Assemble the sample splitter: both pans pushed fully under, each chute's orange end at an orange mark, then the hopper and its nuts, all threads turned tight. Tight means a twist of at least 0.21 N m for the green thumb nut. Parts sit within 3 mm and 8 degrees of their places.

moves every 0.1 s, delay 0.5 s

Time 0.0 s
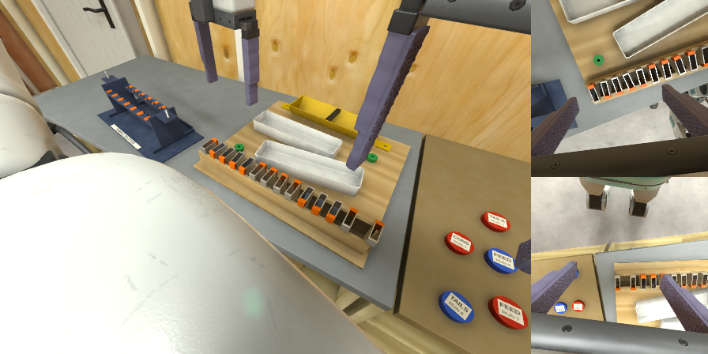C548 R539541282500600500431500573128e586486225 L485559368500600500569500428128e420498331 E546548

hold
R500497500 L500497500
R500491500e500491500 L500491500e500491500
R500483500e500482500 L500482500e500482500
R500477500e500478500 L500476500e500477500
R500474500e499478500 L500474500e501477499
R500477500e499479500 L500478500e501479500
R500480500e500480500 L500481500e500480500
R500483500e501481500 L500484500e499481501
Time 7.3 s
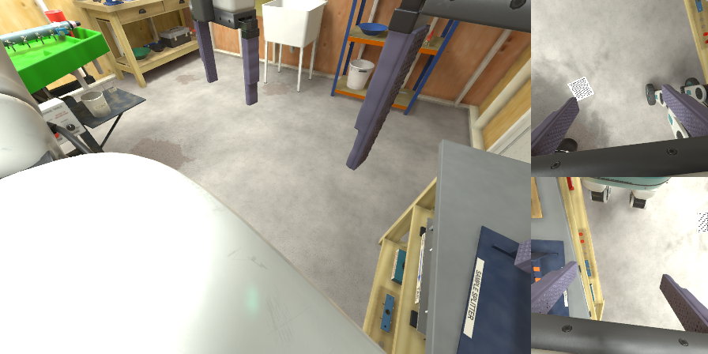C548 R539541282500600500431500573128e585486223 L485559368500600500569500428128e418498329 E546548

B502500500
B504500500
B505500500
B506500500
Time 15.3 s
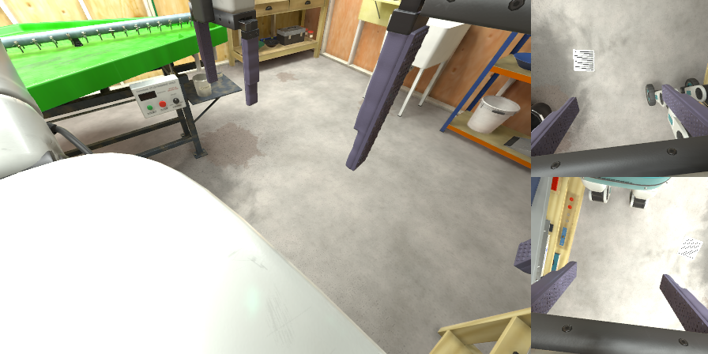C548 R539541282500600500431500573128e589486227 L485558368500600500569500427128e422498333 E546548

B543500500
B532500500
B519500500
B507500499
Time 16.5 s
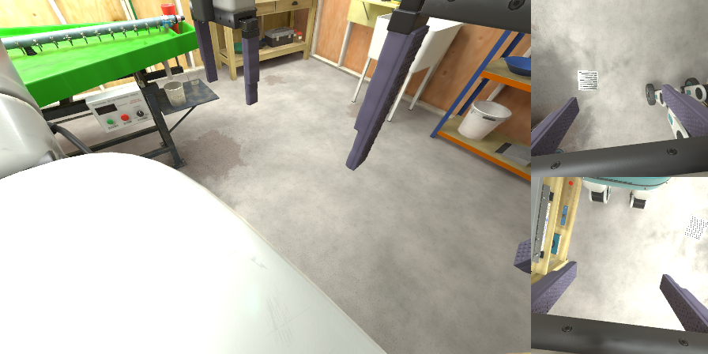C548 R539541282500600500431500573128e587486224 L485558368500600500569500428128e421498332 E546548

B500500441
L501500500 B500500436
B500500432
B500500428
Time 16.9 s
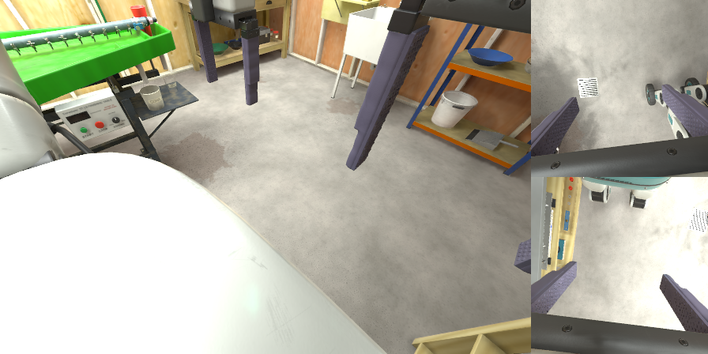C548 R539541282500600500431500573128e586486225 L485558368500600500569500428128e420498331 E546548

B500500424
B500500421
B500500420
B500500419
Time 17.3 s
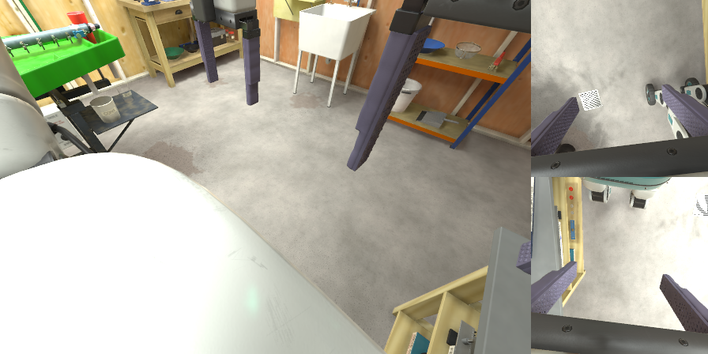C548 R539541282500600500431500573128e587486222 L485559368500600500569500428128e424498333 E546548

B500500418
B500500418
B500500419
B500500421
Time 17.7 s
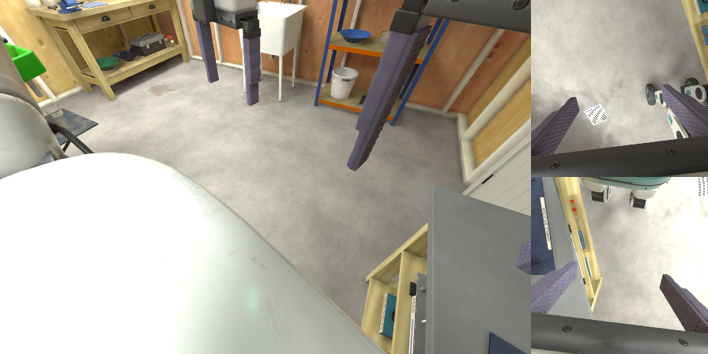C548 R539541282500600500431500573128e587486221 L485559368500600500569500428128e424498333 E546548

B500500423
B500500426
B500500429
B500500433
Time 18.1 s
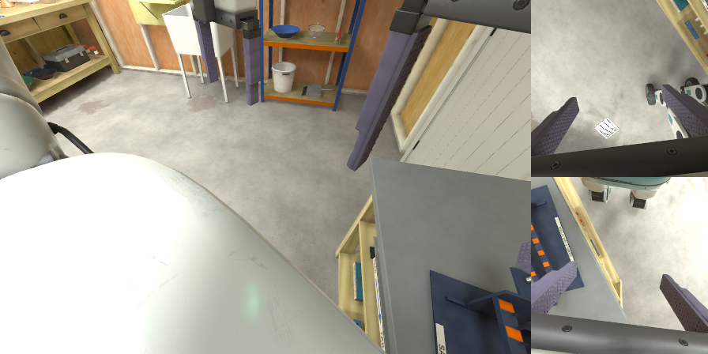C548 R539541282500600500431500573128e586486224 L485558368500600500569500428128e421498331 E546548

B500500438
B500500444
B500500449
B500500455
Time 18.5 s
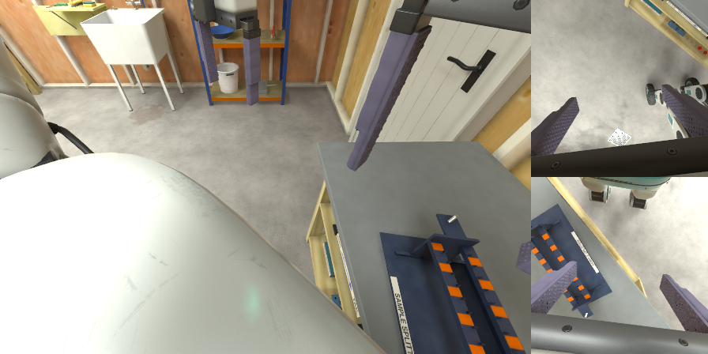C548 R539541282500600500431500573128e586486222 L485558368500600500569500428128e424498333 E546548

L499500500 B500500462
B500500469
B500500476
R499500501 B500500484
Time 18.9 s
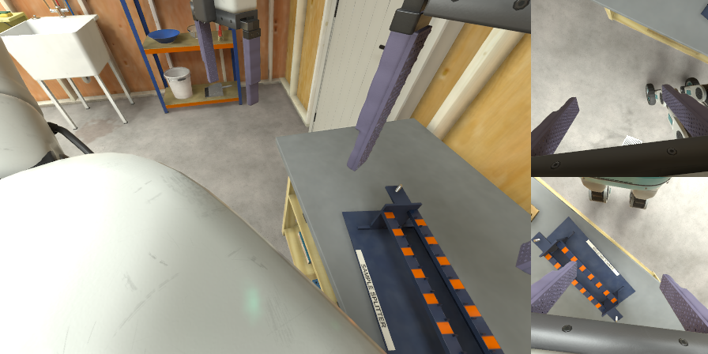C548 R539541282500600500431500573128e586486223 L485558368500600500569500428128e423498332 E546548

L499500500 B500500492
hold
hold
hold
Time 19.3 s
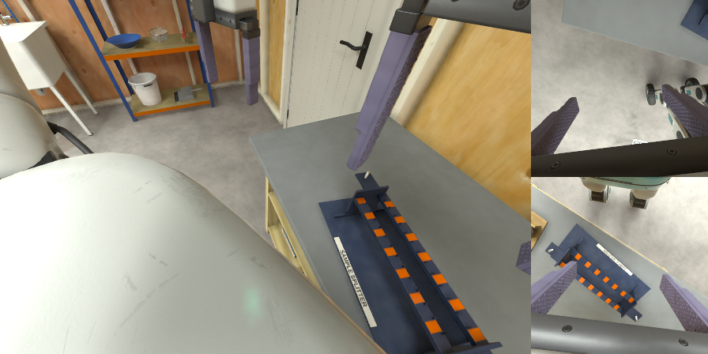C548 R539541282500600500431500573128e586486224 L485558368500600500569500428128e421498331 E546548

hold
E499500
E486500
E460500
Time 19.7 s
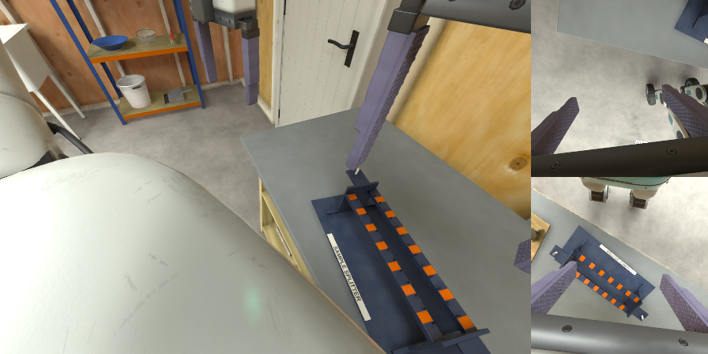C548 R539541282500600500431500573128e586486225 L485558368500600500569500428128e420498331 E546548

E428500
E396500
E373500
E360500
E360500
